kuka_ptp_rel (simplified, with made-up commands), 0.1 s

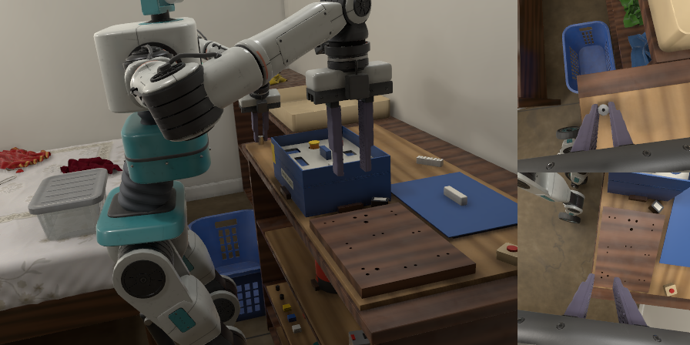R joints 93 82 -74 111 -83 107 -64, 370 -423 214, 0 0 -100, 100 7 0, 37. L joints 79 81 -98 128 66 -91 -35, 316 418 38, -2 31 -95, 100 8 0, 19. Torso joints 350. Base. Camera 132 -1187 510, 10 93 -35, 99 -14 -10

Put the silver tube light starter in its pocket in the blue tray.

L: PTP_REL {A1 0.49, A2 0.24, A3 0.54, A4 0.33, A5 0.65, A6 -0.74, A7 -0.24}
L: GRIP(0.0)
